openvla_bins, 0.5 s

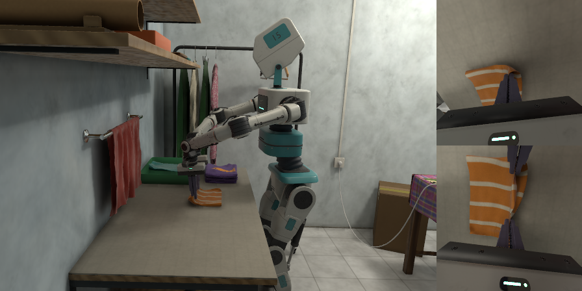R -113 219 1816, 6 100 6, -99 6 9, 3. L -118 248 1677, 8 96 26, -99 5 8, 2. Base. Camera 1349, 3 -98 -20

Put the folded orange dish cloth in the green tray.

137 107 124 130 127 133 5 136 107 123 129 127 130 4 128 128 128
